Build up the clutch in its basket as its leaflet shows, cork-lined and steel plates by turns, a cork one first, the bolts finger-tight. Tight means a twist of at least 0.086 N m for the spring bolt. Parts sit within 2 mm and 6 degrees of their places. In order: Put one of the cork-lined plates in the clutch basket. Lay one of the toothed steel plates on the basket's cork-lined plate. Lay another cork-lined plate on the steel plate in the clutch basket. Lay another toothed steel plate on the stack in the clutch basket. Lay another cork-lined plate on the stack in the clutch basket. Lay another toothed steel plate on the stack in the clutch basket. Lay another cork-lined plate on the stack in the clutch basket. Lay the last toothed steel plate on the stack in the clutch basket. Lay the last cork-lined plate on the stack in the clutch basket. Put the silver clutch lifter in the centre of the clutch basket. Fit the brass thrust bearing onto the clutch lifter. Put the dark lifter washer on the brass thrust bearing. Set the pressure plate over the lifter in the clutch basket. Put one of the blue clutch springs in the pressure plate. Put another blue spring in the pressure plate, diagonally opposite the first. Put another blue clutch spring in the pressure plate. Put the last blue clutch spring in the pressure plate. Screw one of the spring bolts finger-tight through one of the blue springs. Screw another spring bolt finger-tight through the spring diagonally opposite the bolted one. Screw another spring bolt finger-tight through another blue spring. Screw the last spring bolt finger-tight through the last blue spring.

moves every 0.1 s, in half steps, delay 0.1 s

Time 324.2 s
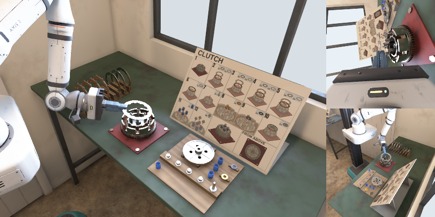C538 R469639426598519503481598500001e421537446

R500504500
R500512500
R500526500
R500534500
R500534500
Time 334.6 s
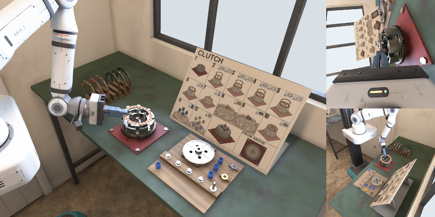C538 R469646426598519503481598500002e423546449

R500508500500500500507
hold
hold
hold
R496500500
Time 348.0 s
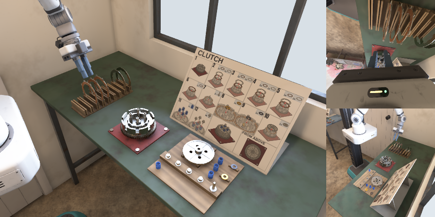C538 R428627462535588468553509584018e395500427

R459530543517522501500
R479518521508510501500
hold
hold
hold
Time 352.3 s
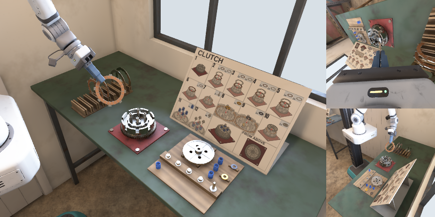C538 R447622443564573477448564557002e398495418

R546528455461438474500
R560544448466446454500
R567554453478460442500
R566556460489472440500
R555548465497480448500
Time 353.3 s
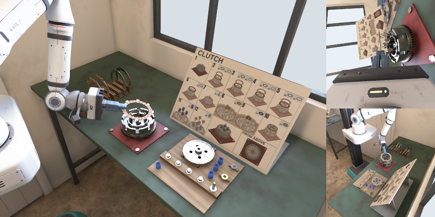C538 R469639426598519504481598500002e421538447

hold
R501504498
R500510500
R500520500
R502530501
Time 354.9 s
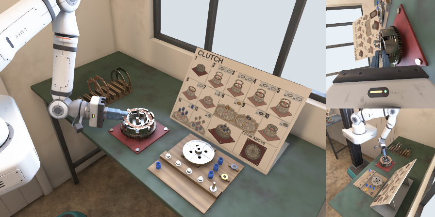C538 R469648426598519503481598500008e423548450

R472490499
R470490498
R477492498
R487496501
hold
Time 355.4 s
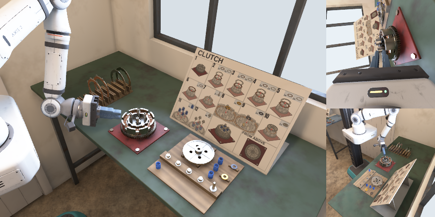C538 R463646426598519504481598500008e415547453

hold
R498498499
R498488499500502509500
R498474499502506521510
R498456505509516535500
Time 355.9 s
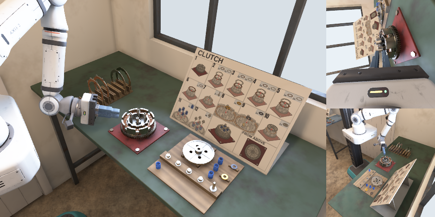C538 R462644426597523503477597500008e414545452

R496446514515526546500
R493444530523538546500
R492452547536550538500
R490468566542560528500
R489482574543564517500
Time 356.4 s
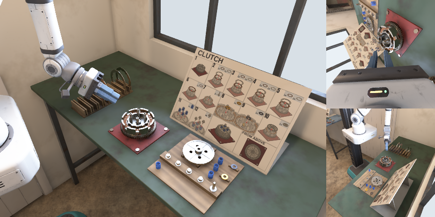C538 R460632433582556484451581531018e408509432

R491490575541564512500
R491492573540566509500
R491490573540566509500
R490490572541566507500
R489490574541564507500
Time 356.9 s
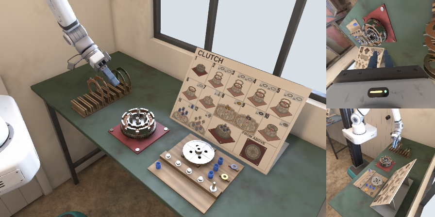C538 R458629453560572466476557579018e406505429

R490492577542564508500
R489492578542564510500
R490490581542564510500
R489492583540564509500
R487494584541564507500
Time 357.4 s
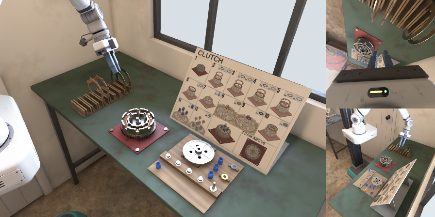C538 R456626470537587467520527594018e409508430

R478506589539562506500
R467524597536558507500
R463534587528544506500
R470532563518528504500
R481520533510512502500
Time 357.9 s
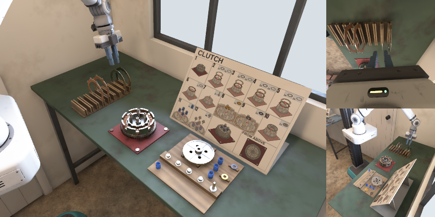C538 R449630495517597483566501575018e411515436

R491510511
R497504501502500501500
hold
hold
R501504498
R502512496
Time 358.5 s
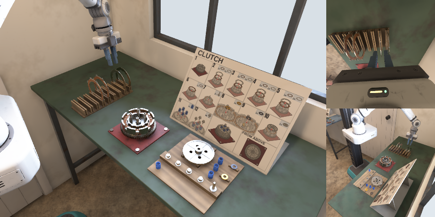C538 R447632497516598486568499573018e411517438

R505528494
R508542493
R508542493
R507532494501500498500
R504518495
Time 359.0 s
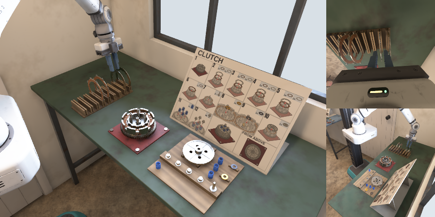C538 R448639496516598486568500573018e413520440

hold
hold
R500498500500500500482
hold
hold
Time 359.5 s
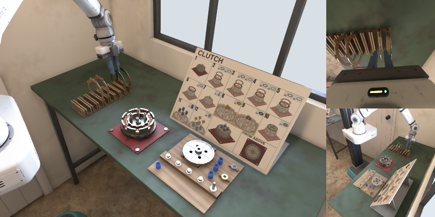C538 R449642496517598486568499573018e413521441

hold
hold
hold
R500482500
R501462498
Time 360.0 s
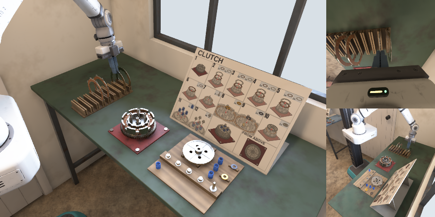C538 R449642496517598486568499573001e413521441

R504434495
R512422488
R532426468498500499500
R550440446496494500500
R564454430489482500500
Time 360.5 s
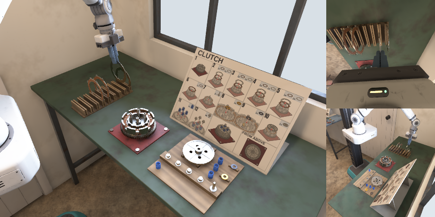C538 R451629494517598486568499573001e412513434

R563462423483466499500
R542476431475450497500
R521488444469438497500
R502498457466432498500
R496502465464432497500
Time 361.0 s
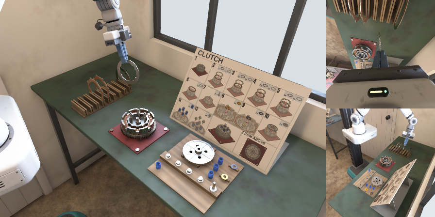C538 R464619476524594477541512591001e415506425

R492504464465432495500
R490506463467432496500
R491504461466432498500
R492504459466432498500
R492504459466432498500
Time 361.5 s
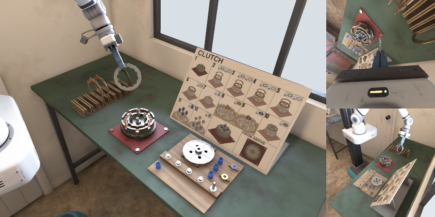C538 R463620467542586470490537592001e410503425

R492504459467434496500
R493504457467434496500
R494504456467434496500
R498508446465432491500
R503516435464434482500
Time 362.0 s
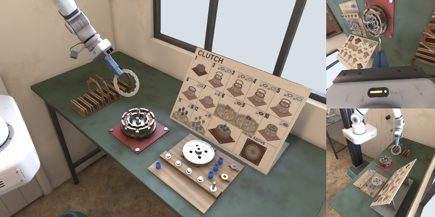C538 R461622456562575478442563551001e405499422

R513534418465444465500
R522546411473454448500
R529554416482464442500
R531556426490474439500
R527548440497484448500
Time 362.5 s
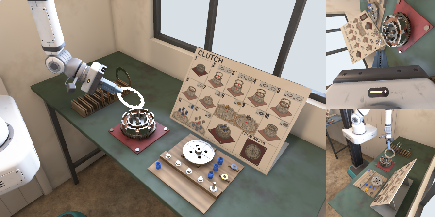C538 R464631436589545495455589505001e410511433

R519534458499488462500
R511516476500494480500
R503506488500498491500
hold
hold
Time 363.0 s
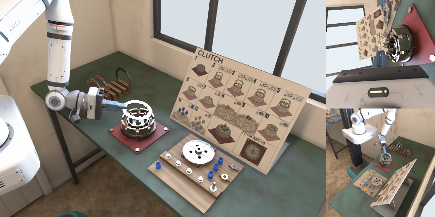C538 R469638426598519504481598500001e421537446

R500506500
R500514500
R502526501
R502534501
R500534500
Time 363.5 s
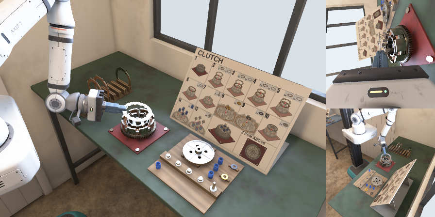C538 R469641426598519503481598500001e422541448

R500530500
R500520500
R500514500500500500510
R500506500500500500508
hold
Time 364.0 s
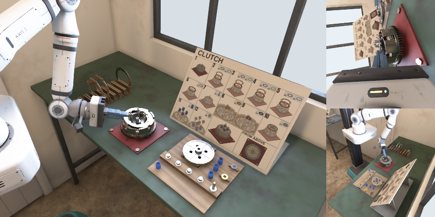C538 R469648426598519503481598500001e423548450

hold
R498504499
R493500501
R485498500
R474494499
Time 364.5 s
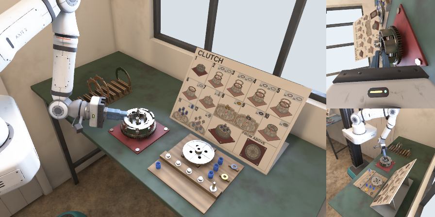C538 R469648426598518503482598500007e423548450

R465490500
R470490500
R478492499
hold
hold
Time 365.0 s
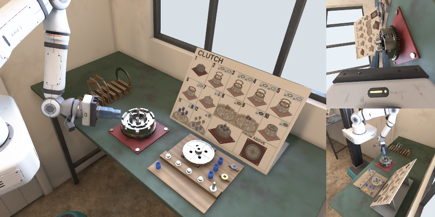C538 R462646426598519503481598500008e415547453

R500500500
hold
R498498499499500502500
R498488499500502509500
R498476499503506519510
R494456504509516535500
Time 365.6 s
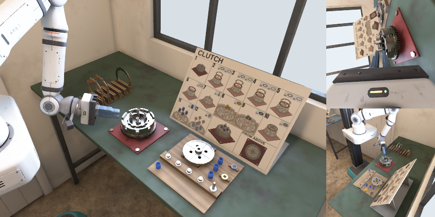C538 R462645426597523502477597500008e414545452

R487442510515526546500
R478440521527540543500
R470452533538550532500
R465470548544558520500
R463482554545562511500
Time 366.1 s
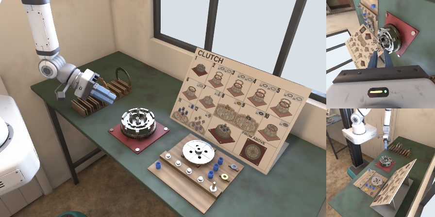C538 R458633430585551486453584526018e406510434

R464488552544562504500
R464490552543562502500
R465492550541562501500
R464490552542562504500
R463490554542562504500
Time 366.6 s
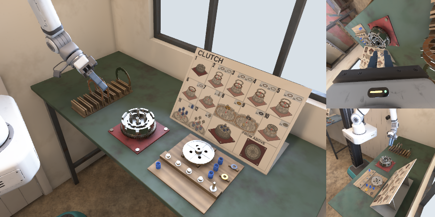C538 R448629445567566466482559579018e399504430

R463490554542562504500
R464492556541562501500
R464492556543562502500
R460494559543560502500
R457496562542560504500
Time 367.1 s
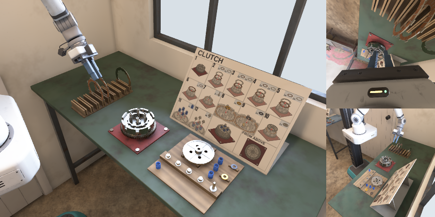C538 R439627458547580463525529593018e398503429

R451512570540558503500
R444528576536552503500
R449536565526538501500
R462530546515522500500
R479518523508510501500
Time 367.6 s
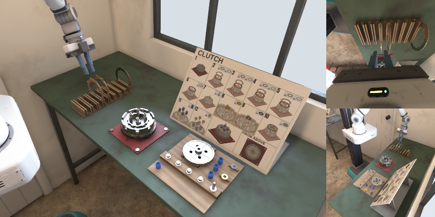C538 R426631476530592473567500575018e396506432

hold
hold
hold
R503508497
R504518495
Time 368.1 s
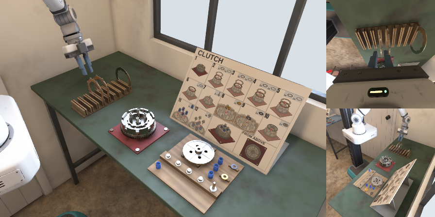C538 R424633478528593475568499573018e396507434

R510532491
R513540490
R511536490
R508524493
R503510497
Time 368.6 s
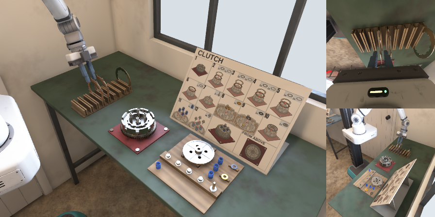C538 R427641476528593474568499573018e398511437

R501504498
hold
R499500497500500500482
hold
R500500500
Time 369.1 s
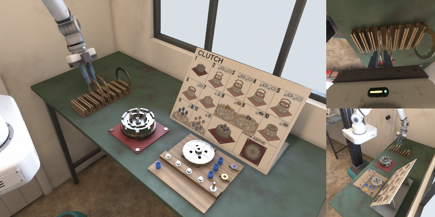C538 R427642475528593475568499573012e398512438

hold
hold
hold
R500480500
R501456498
R507430494
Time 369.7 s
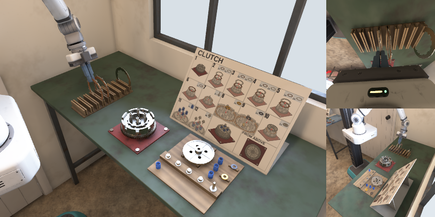C538 R427640476528593475568499573002e398511437

R516418483
R541424462497496501500
R565440439493490501500
R574458428486474502500
R569468430478458501500
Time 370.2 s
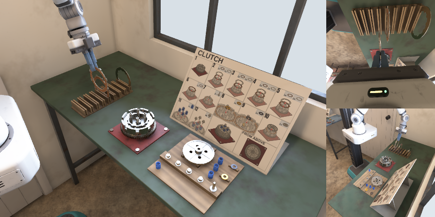C538 R437622466529592474565502576002e400499424

R549482445469442501500
R530494463462432503500
R518504475459428504500
R512506477462430503500
R511506474463430503500
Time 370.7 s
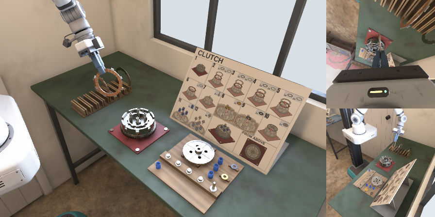C538 R446620455543584467516529594002e402497420

R510506474463430503500
R510506474461430504500
R512506473461430504500
R513504471462428503500
R514504469463428503500
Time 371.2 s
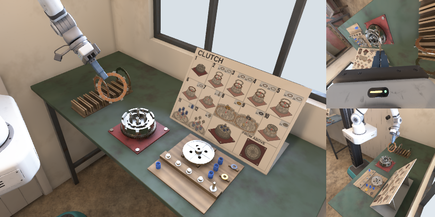C538 R449621449558576471465555576002e400497420

R515508467461430500500
R524514460460432491500
R541530448462438472500
R553544440468446455500
R558554443477460444500
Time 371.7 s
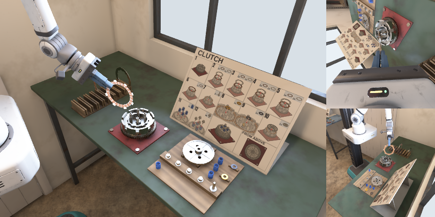C538 R455625439576564487439577522002e402498422

R559556452488472440500
R550548461496482446500
R537536471498488460500
R522520481500494476500
R509508489500496489500
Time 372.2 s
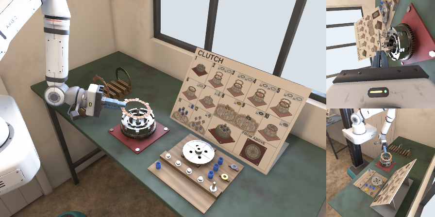C538 R468638427598522502478598500002e419533445

hold
hold
R500500500
R499506502
R499514502
R500524500
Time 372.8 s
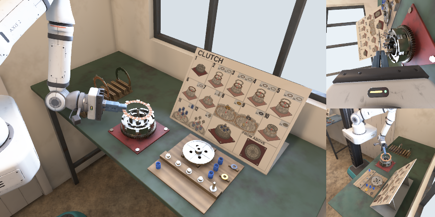C538 R469639426598519504481598500002e422538447

R500532500
R500534500
R498530499
R498520499
R500512500500500500510
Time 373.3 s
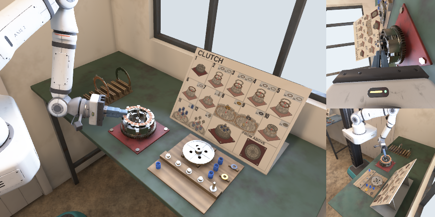C538 R469646426598519503481598500002e423546449

R500506500500500500507
hold
hold
hold
R493498501
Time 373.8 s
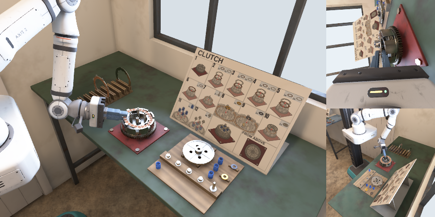C538 R469648426598519503481598500008e423548450

R485496500
R474492499
R470490500
R472490499
R481494498
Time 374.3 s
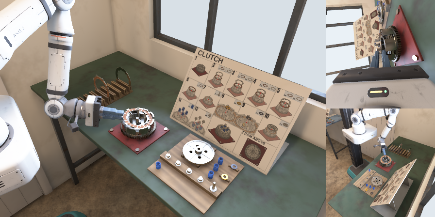C538 R465647426598519504481598500008e418547452

R489496500
hold
hold
hold
R501490498500502509500
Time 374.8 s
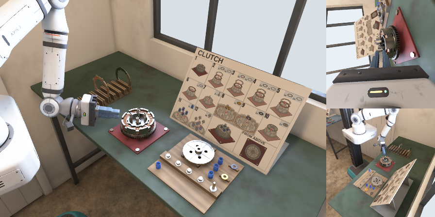C538 R462646426598519504481598500008e414547453

R500476500502506521510
R499456506508516536500
R496444514515526546500
R494442532523538546500
R494454552536550538500
